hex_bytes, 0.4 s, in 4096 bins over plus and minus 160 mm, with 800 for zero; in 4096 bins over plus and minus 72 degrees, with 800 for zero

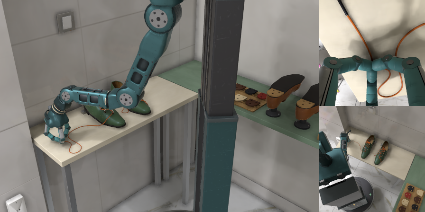R -438 926 1334, 0 100 0, 100 0 -2, 0, tips 0 -7 138, 7 4 138, -6 4 138. Base. Camera 934, -1 49 87, 100 1 0

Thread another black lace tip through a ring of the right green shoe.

7469437F8800800800FFF8007A681E85D8328307A0830830800800800
